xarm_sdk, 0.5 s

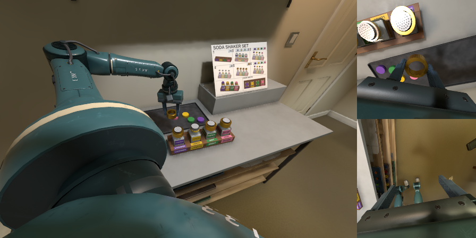R 516 -220 280, 0 0 -100, 0 -100 0, 110. L 339 480 144, 1 -1 -100, -67 74 -1, 53. Base. Head 54 40. Camera 80 68 510, 45 62 -64, 81 -59 0
right.set_servo_cartesian([516.2, -219.7, 280.0, 180.0, 0.0, 0.0])
right.set_gripper_position(850)
left.set_servo_cartesian([338.7, 479.7, 143.6, -179.2, 0.2, -137.6])
left.set_gripper_position(407)
base.move(0.0, 0.0, 0.0)
head.move(53.7, 39.9)

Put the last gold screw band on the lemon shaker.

right.set_servo_cartesian([516.1, -219.6, 280.0, 180.0, 0.0, 0.0])
left.set_servo_cartesian([366.7, 411.8, 155.2, -179.6, -0.6, -106.1])
left.set_gripper_position(330)
head.move(53.5, 39.9)
